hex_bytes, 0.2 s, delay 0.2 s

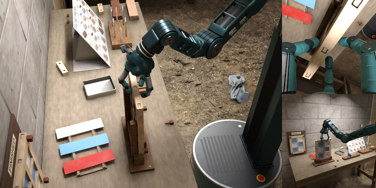R -25 817 871, -8 100 -1, 98 8 16, 47, tips 0 -31 152, 27 16 152, -27 16 152. Base. Camera 1926, -1 70 72, 100 2 0

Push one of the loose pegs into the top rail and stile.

8067FB6EE85780281CB01800800800800800800800800800800800800
